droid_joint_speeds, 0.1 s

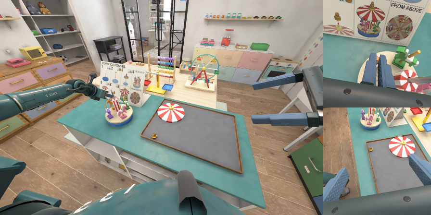R joints 67 81 -37 131 -61 61 -26, 364 -178 399, 35 73 -58, 94 -29 20, 110. L joints 78 68 -91 76 -82 33 -12, 615 454 157, 69 -17 -71, -25 -97 0, 5. Torso joints 383. Base. Camera 112 16 559, 74 14 -66, 19 -98 0

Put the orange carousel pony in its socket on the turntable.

[0.00, -0.01, 0.00, 0.00, -0.01, 0.00, 0.01, 0.00, 0.00, 0.00, 0.00, 0.00, 0.01, 0.00, -0.01, 1.00, 0.000, 0.000, 0.000, 0.00]
